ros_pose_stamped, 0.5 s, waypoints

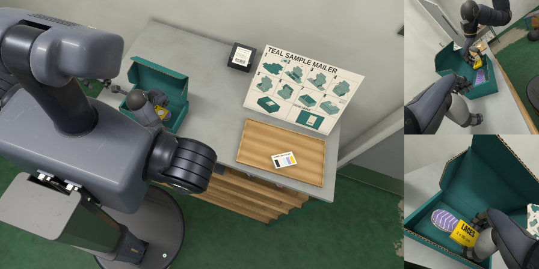R 399 30 934, 0 -1 -100, 99 -11 0, 44, tips 15 13 124, 21 72 126, 4 72 125, -13 72 121, -28 67 109. L 397 270 960, 7 -27 -96, -23 93 -28, 60, tips 15 -9 125, 21 -84 125, 4 -84 125, -13 -85 121, -28 -87 109. Base. Camera -129 -268 1856, 46 7 -88, 32 -94 10
right_pose: {position: {x: 0.3990, y: 0.0304, z: 0.9341}, orientation: {x: 0.744, y: 0.668, z: -0.002, w: 0.002}}
right_gripper: {position: 0.0438}
right_thumb: {thumb_x: 0.0154, thumb_y: 0.0134, thumb_z: 0.1244}
right_index: {index_x: 0.0210, index_y: 0.0723, index_z: 0.1258}
right_middle: {middle_x: 0.0038, middle_y: 0.0721, middle_z: 0.1253}
right_ring: {ring_x: -0.0126, ring_y: 0.0722, ring_z: 0.1210}
right_little: {little_x: -0.0277, little_y: 0.0666, little_z: 0.1091}
left_pose: {position: {x: 0.3968, y: 0.2704, z: 0.9596}, orientation: {x: -0.117, y: 0.983, z: -0.138, w: 0.017}}
left_gripper: {position: 0.0603}
left_thumb: {thumb_x: 0.0152, thumb_y: -0.0090, thumb_z: 0.1247}
left_index: {index_x: 0.0212, index_y: -0.0842, index_z: 0.1249}
left_middle: {middle_x: 0.0035, middle_y: -0.0843, middle_z: 0.1253}
left_ring: {ring_x: -0.0125, ring_y: -0.0854, ring_z: 0.1214}
left_little: {little_x: -0.0278, little_y: -0.0874, little_z: 0.1093}
base: {forward: 0.0000, left: 0.0000, turn_left: 0.000}

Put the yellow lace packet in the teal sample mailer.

right_pose: {position: {x: 0.4189, y: 0.0562, z: 0.9285}, orientation: {x: 0.733, y: 0.681, z: -0.002, w: -0.003}}
right_gripper: {position: 0.0292}
right_thumb: {thumb_x: 0.0172, thumb_y: 0.0375, thumb_z: 0.1203}
right_index: {index_x: 0.0209, index_y: 0.0563, index_z: 0.1219}
right_middle: {middle_x: 0.0039, middle_y: 0.0648, middle_z: 0.1234}
right_ring: {ring_x: -0.0126, ring_y: 0.0711, ring_z: 0.1207}
right_little: {little_x: -0.0276, little_y: 0.0665, little_z: 0.1091}
left_pose: {position: {x: 0.3973, y: 0.2700, z: 0.9595}, orientation: {x: -0.117, y: 0.983, z: -0.138, w: 0.016}}
left_gripper: {position: 0.0604}
left_thumb: {thumb_x: 0.0155, thumb_y: -0.0095, thumb_z: 0.1246}
left_index: {index_x: 0.0212, index_y: -0.0831, index_z: 0.1250}
left_middle: {middle_x: 0.0035, middle_y: -0.0845, middle_z: 0.1253}
left_ring: {ring_x: -0.0125, ring_y: -0.0855, ring_z: 0.1215}
left_little: {little_x: -0.0271, little_y: -0.0862, little_z: 0.1095}
